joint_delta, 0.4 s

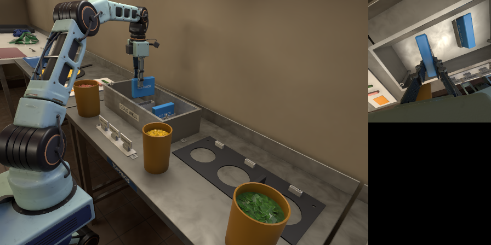R joints -31 39 -15 58 9 85 36, 579 243 159, 0 0 -100, -30 -95 0, 24. Torso joints 227. Base. Camera -127 -538 509, 72 51 -47, 61 -79 8

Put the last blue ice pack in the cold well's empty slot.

R491507490527504464423490
